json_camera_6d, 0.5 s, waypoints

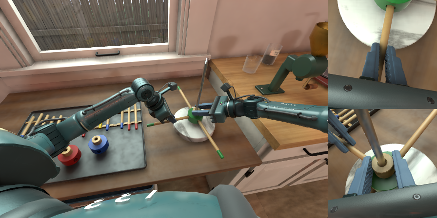R 138 4 636, -79 4 62, 46 -63 63, 30. L 36 41 631, 50 50 71, 28 68 -68, 11. Base. Head 21 45. Camera 555, 0 -71 -71
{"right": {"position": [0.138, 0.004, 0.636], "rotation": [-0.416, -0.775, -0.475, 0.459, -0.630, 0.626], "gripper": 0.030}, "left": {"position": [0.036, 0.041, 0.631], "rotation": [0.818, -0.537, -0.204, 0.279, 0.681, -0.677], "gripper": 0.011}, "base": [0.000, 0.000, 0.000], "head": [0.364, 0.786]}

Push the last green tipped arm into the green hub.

{"right": {"position": [0.131, 0.012, 0.640], "rotation": [-0.413, -0.777, -0.475, 0.455, -0.628, 0.631], "gripper": 0.020}, "left": {"position": [0.052, 0.037, 0.632], "rotation": [0.801, -0.551, -0.233, 0.272, 0.683, -0.677], "gripper": 0.000}, "base": [0.000, 0.000, 0.000], "head": [0.361, 0.785]}
